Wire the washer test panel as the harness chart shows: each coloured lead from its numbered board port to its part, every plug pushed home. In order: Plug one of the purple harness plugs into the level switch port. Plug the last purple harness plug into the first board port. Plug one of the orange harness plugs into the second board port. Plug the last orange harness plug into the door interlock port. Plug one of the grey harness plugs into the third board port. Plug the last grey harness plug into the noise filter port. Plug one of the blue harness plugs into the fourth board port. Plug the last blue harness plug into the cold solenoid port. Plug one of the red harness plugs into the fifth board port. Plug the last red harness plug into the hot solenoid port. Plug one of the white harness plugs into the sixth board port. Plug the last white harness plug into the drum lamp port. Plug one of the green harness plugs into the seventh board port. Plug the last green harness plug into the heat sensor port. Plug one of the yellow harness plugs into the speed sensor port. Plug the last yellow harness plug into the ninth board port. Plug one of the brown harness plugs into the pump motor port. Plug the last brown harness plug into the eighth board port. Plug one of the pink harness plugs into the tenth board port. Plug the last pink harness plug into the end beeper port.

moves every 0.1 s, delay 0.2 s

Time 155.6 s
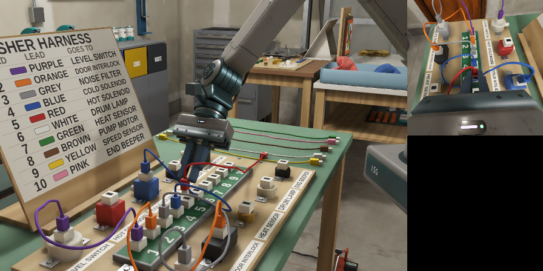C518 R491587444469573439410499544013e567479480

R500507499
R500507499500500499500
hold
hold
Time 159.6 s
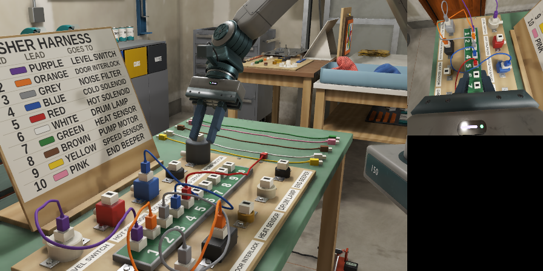C518 R499566460474582448410500544028e585466480

R519483530517499492500
R520492532517499491500
R520503533518499491500
R521512535518499491500
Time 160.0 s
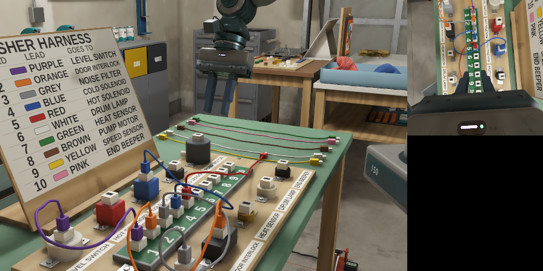C518 R507558473484594469410499543028e593462477

R522520535518499492500
R523524536517499492500
R524526537518499491500
R523526537518499491500
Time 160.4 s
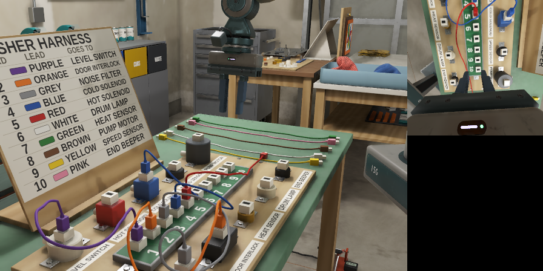C518 R516565488495600493409498542028e593462475

R523526537518499492500
R524525537518499492500
R523524536518499492500
R522523535517499492500
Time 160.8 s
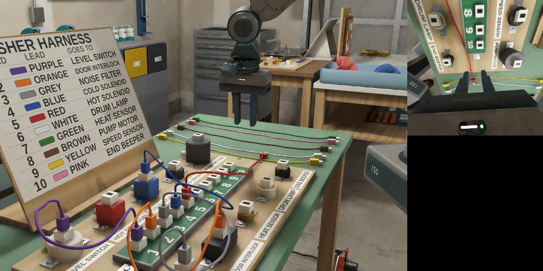C518 R526576504507598519408499540028e588465471

R521522533516499492500
R519520530514499493500
R515515524512499494500
R512512519510499496500
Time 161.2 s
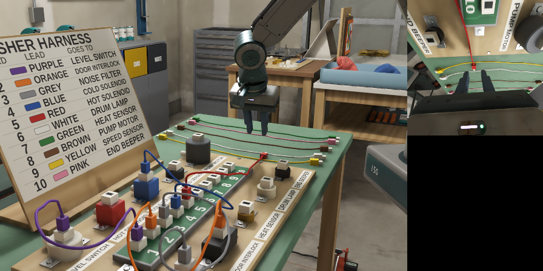C518 R535585518517590541408500539028e580470465

R508508513507500497500
R506505507504500498500
R503502503
hold
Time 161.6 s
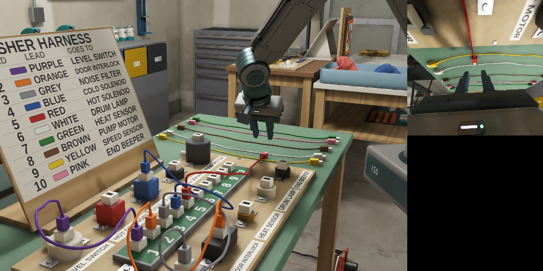C518 R538588524521584550408500538028e575474461

hold
hold
R500504501502501499500
R500509502504501498500
R500515503506502497500
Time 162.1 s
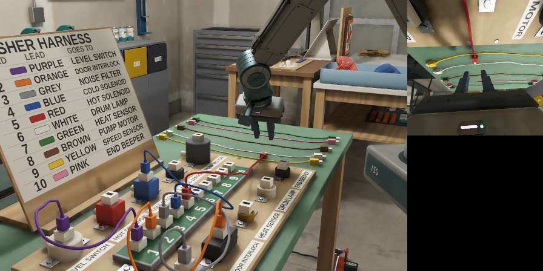C518 R539589524521584551408500538028e575475460

R501520504507502497500
R502521503506502498500
R501520502503501499500
R500516501
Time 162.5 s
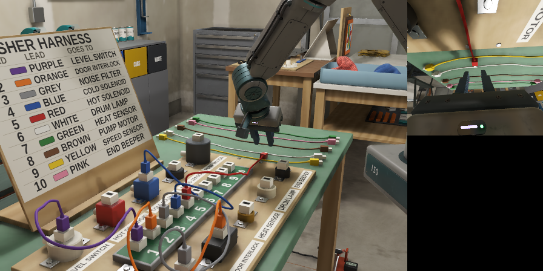C518 R539596525526578557409500541028e567484455

R500512500
R500507500
hold
hold
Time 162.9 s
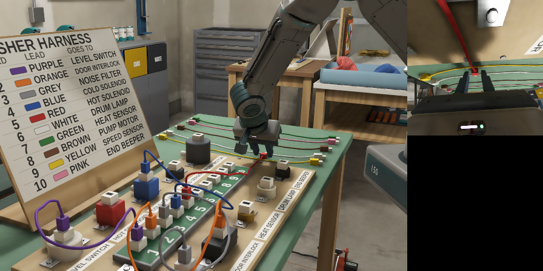C518 R539602526527577558409500541028e563488453

R500500500501500500472
hold
R500500500500500500500
hold
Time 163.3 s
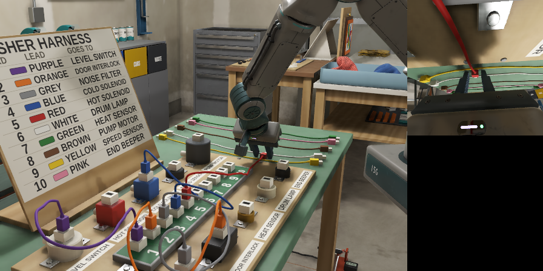C518 R539602526526576559409500541015e563489453

hold
hold
R500498500
R500495500
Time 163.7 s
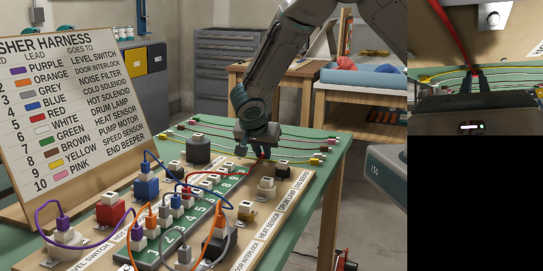C518 R539602526526577559409500541015e563489453

R500490500
R500485499
R498481497499501501500
R496480494497502502500
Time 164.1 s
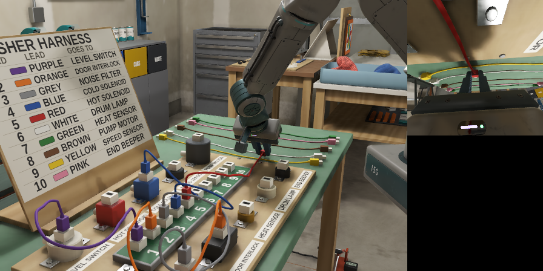C518 R539598526526577559409500541015e565486453

R492479491494504504500
R489481488492505505500
R486484483490506507500
R483487479489508509500
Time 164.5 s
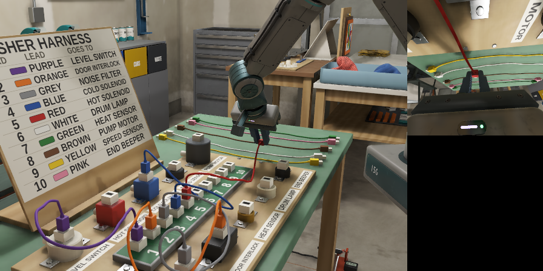C518 R536590522525582551411498546015e572478458

R480489476487509510500
R479489476486509511500
R478490475486509511500
R479490475486509511500
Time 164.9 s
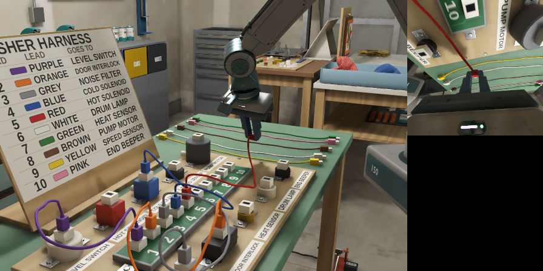C518 R528585512518593533418495557015e577472464

R478489475486509511500
R478489476486509511500
R478489475486509511500
R478489475486509511500
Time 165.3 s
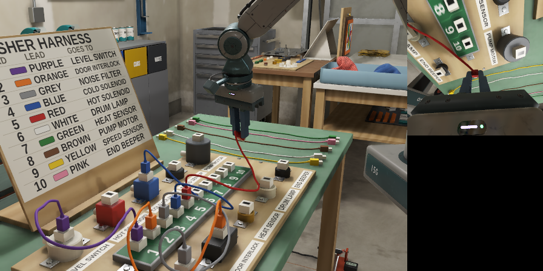C518 R519580502505599512427496568015e581469470

R478488476486509511500
R478488476486509510500
R478487476486509511500
R478487476486509511500
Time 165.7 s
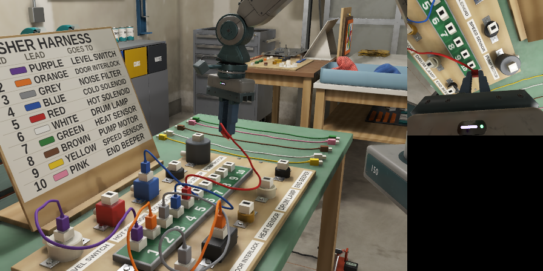C518 R510576491490599492437500578015e584467474

R478487476486509511500
R477487476486509511500
R478487476486509511500
R478486477486509511500
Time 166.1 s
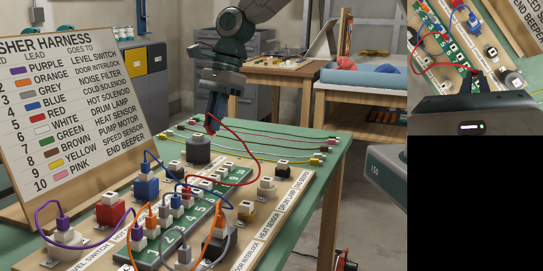C518 R500570481473593474447508585015e586466477

R478486477486509511500
R478486477486509511500
R478486478486509511500
R478486478487509511500
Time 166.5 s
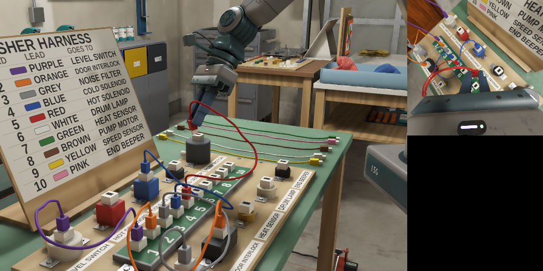C518 R491564470455580461457518588015e587465480

R478489478489510509500
R478492479492511507500
R478496479495513506500
R478499480499514504500
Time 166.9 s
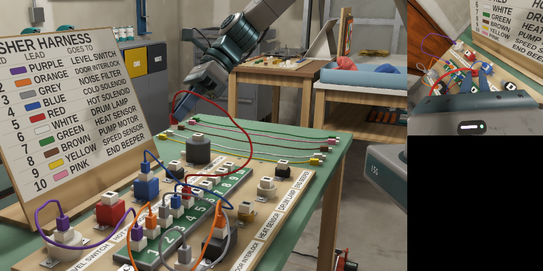C518 R481559461439567457467528590015e586466481

R479503480503516501500
R479506481505517498500
R479509481507518497500
R479509481508518497500
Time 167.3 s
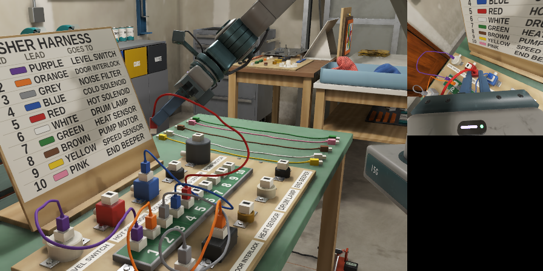C518 R472561453430566473487525596015e582468475

R479508481508518497500
R479507483507518497500
R480508481507517497500
R481509480508517497500
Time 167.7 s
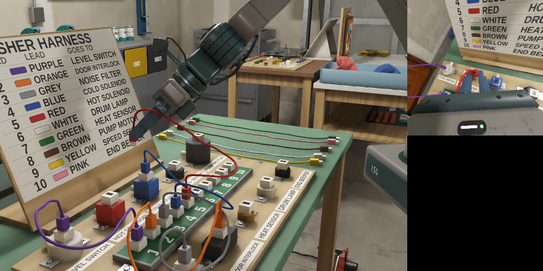C518 R463564445429571499514515598015e574474470

R483512483507516497500
R486514486506514497500
R489515489505511498500
R492515492504508499500
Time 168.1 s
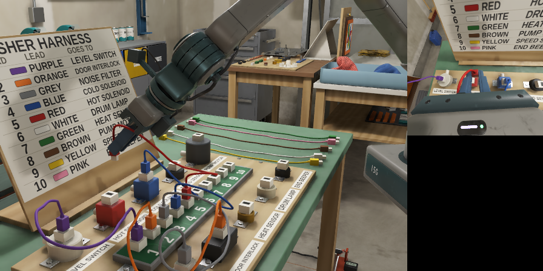C518 R456569437435573522537504593015e564485460

R495515495502505500500
R497514498501503500500
R499510499
R500507500
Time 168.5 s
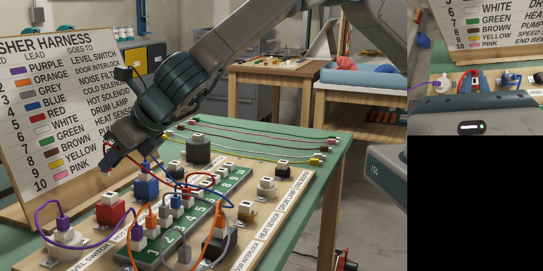C518 R453576435438572531545500590015e559493454

hold
R500501500
R500500500
hold
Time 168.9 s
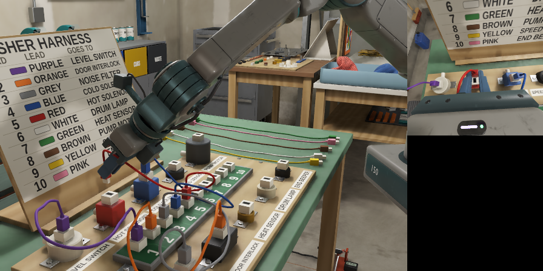C518 R453577435438572531545500589015e558494454

hold
R502503499501500501500
R503507497
R504509495501500501500
R504508496
R502507498
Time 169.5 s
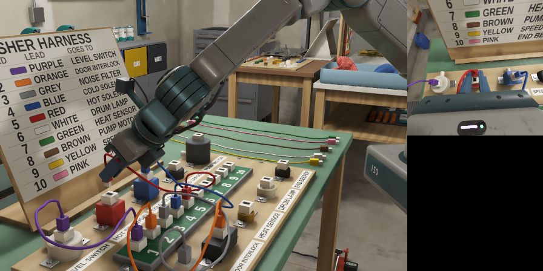C518 R454580434437571531545500589015e558495452

R500507500
R499507500
R500506500
R500506501
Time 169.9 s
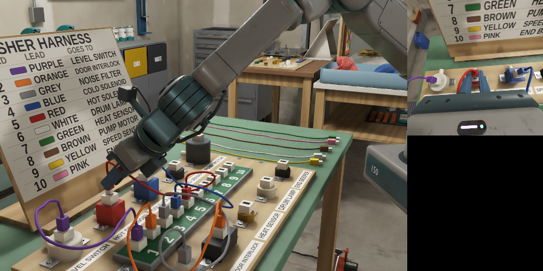C518 R455582433437571531545500590015e558496451

hold
hold
R498507501
R498508501499500499500
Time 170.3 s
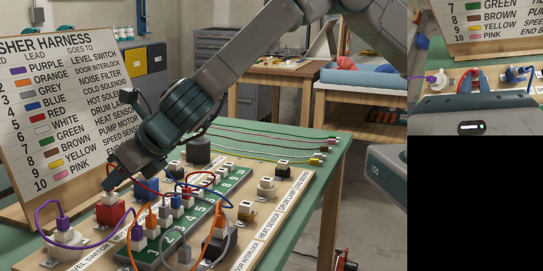C518 R455583433437571532545500590015e558496451

R497511501
R497513502499500498500
R497513502
hold
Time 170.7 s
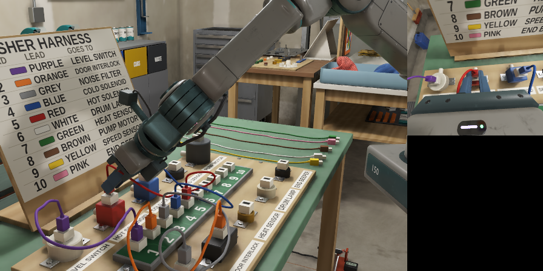C518 R455584433437571531545500589015e557497451

R497508501500500499500
hold
hold
R498509501501500502500
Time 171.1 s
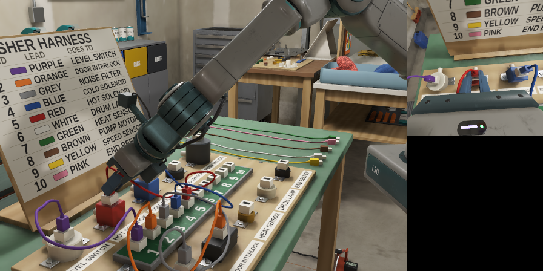C518 R455585433438572531545500589015e557497451

R499510501502500504500
R498512502502500503500
R497515502500500499500
R497516502497500493500
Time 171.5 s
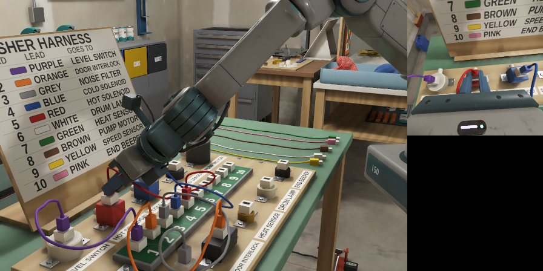C518 R455585433434567533545500589015e558497448

R496516502495500489500
R497515502497499493500
R497515502500499499500
hold
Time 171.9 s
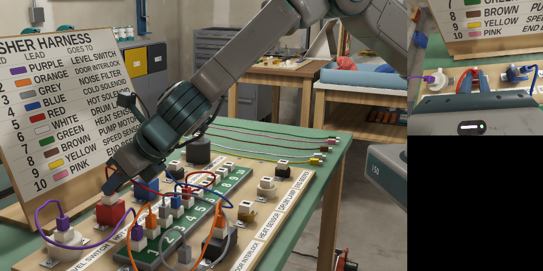C518 R455585433438573530545500589015e556498452

hold
R497515502499500498500
hold
hold
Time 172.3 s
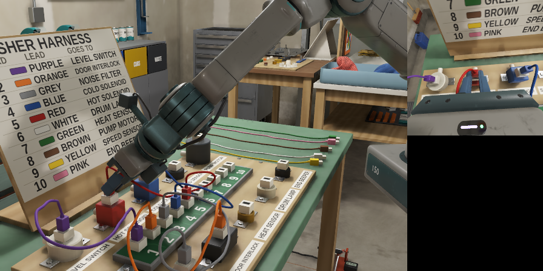C518 R455585433437571531544501590015e557497450

R499508501500500498500
R500502501
R500499500500500499500
R500498501
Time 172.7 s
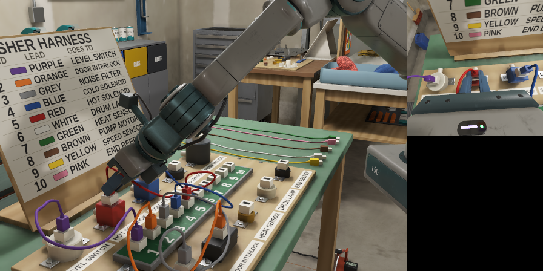C518 R455585433437571531544500590015e558497450

R500497501
hold
hold
R499502501
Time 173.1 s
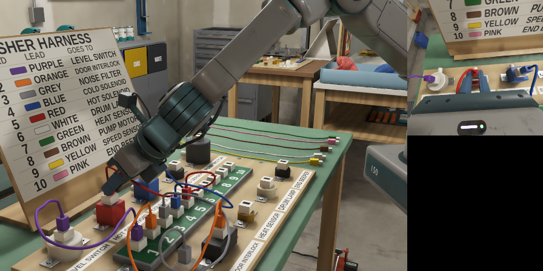C518 R455585433437572531544500590015e558497451

R499506501500500500500
R499507501
hold
R499505501
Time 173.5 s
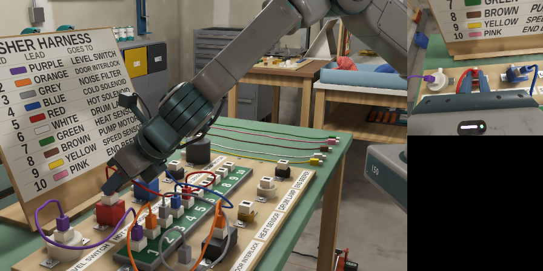C518 R455585433437571531544500590015e557497451

R500502500
hold
R500502500501500500512
hold
R500501500500500500500
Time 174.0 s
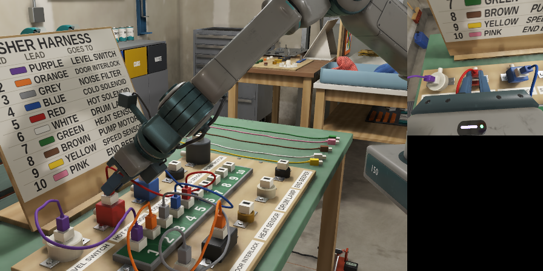C518 R455585433437571531544500590017e557497451

hold
hold
R502498499
R504494498
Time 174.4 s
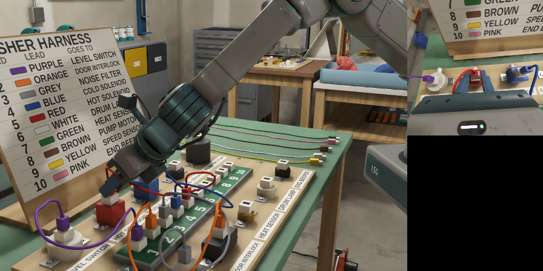C518 R455585433437571531545500590027e557497451

R507488497
R509483495
R512477494
R514472494501499500500
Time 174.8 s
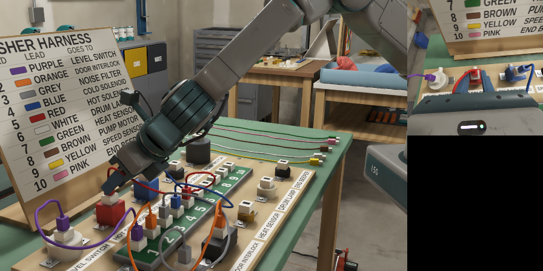C518 R457582432437571531544500590027e560494451

R513469498502496500500
R510469503504494499500
R506470510505492499497
R502473514506489499500
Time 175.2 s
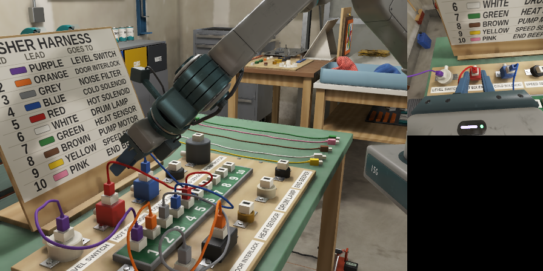C518 R462570431436570530541498591027e566485453

R497475520508487499500
R494478524510485499500
R494481527510484498500
R495484528511484498500
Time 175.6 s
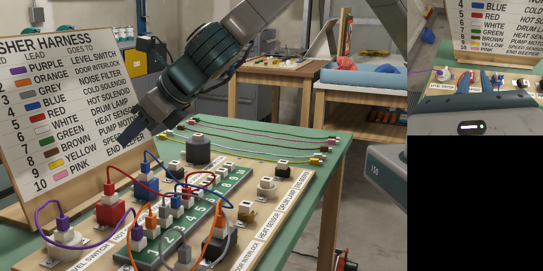C518 R462559437432568527525487596024e571478461

R497488529511485498500
R498492528512485498500
R499495529512486498500
R501498530512486499500
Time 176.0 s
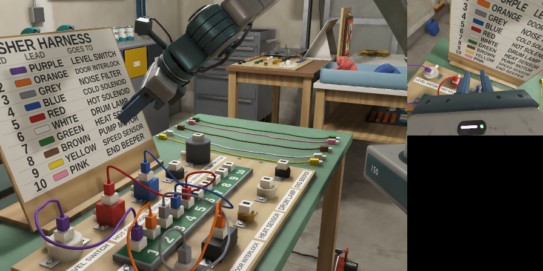C518 R461553449428566522502471596024e575473469

R502501530513486499500
R502502530513486498500
R502503530513486498500
R502502530513486498500
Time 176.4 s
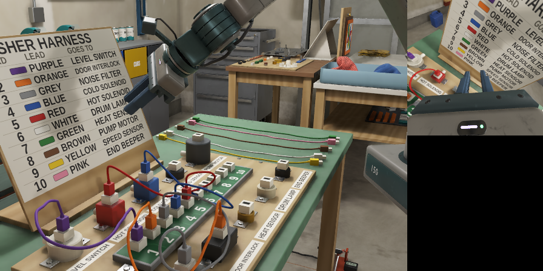C518 R461552462425564519482453587024e578471474

R503502529513486498500
R502502529513487498500
R502503530514487498500
R502502530514486499500
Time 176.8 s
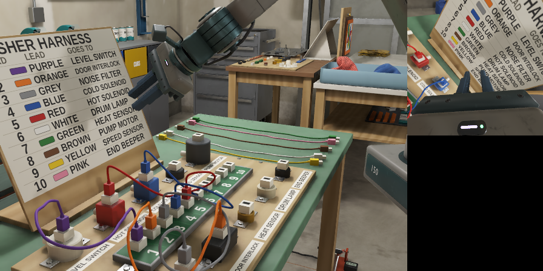C518 R462553474424563516464439570024e580469479

R503502530513486499500
R503502530513486498500
R503503530513486498500
R502503529513487498500
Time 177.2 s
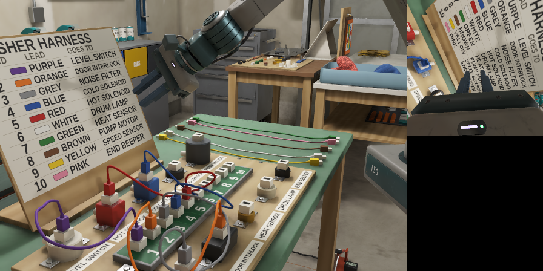C518 R463554487422561513451427548024e581468483

R502502530513487498500
R502502529513486498500
R503502530513486499500
R503502530513486499500
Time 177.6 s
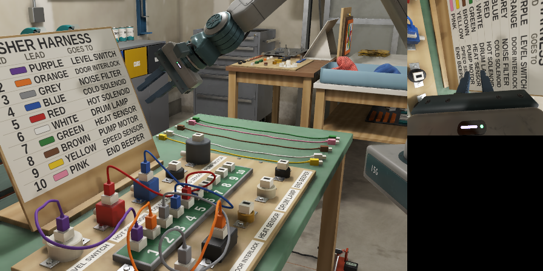C518 R464555499422561510441422522024e582469494

R503503529513486498500
R502504528513486498500
R503505530513487497500
R503508532514487497500
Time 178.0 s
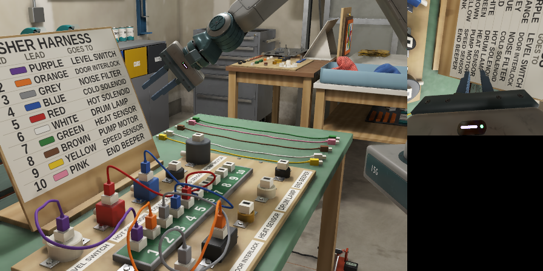C518 R465557512422562506438422494024e584471507

R504511531514487496500
R504514532513488495500
R504516532514489494500
R505519533514490493500
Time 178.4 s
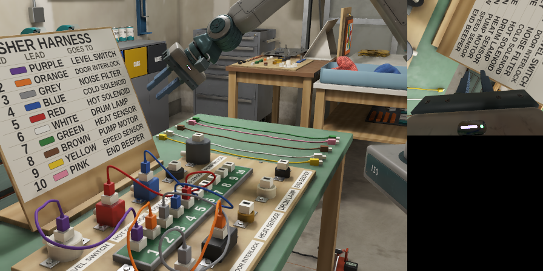C518 R466561526424565504438429467024e584475515

R505520533515490493500
R506521534515490493500
R506521534514490493500
R506520535514490492500
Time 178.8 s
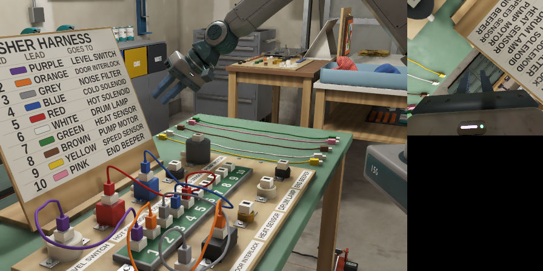C518 R468569540430571507438445444024e581479519

R505520535515489492500
R505520533515489493500
R506521534514490493500
R506519535514490493500
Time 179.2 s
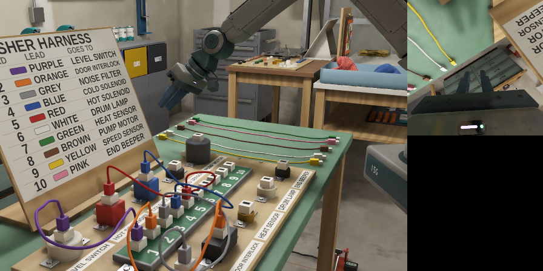C518 R471578554437577512444466424024e577485524

R504518532514491493500
R504517528512492494500
R503513522510493495500
R504510520508495496500
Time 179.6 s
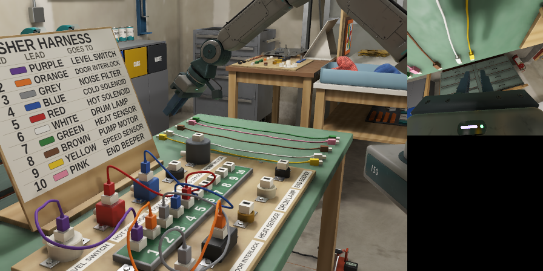C518 R473586568442579520453488412024e573491528

R502506512506496498500
R501505507503498499500
hold
hold
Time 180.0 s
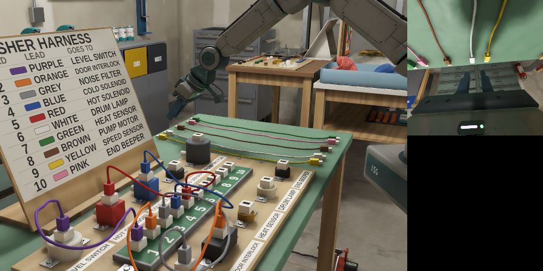C518 R474590575445580524460499408024e572494529

hold
hold
hold
R500501501502501502500
R499503501503502505500
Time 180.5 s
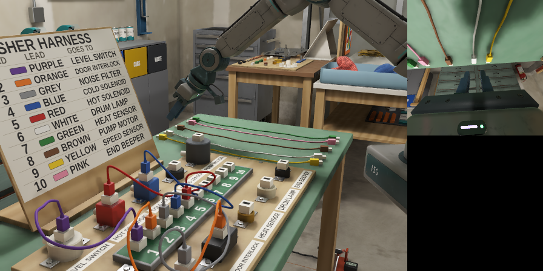C518 R474590576445580524460499408024e572494529

R498507501505503508500
R497510501506504511500
R497512501507505512500
R498513502506505511500
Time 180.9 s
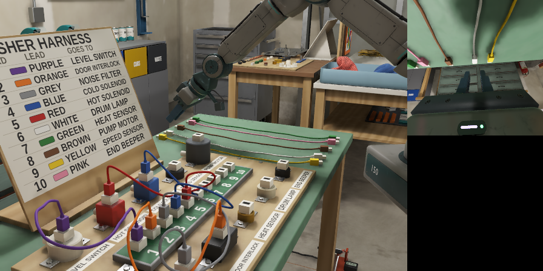C518 R473593576437572531456501410024e570494527

R499515501504503508500
R501516501502502504500
R500514501
R500512499
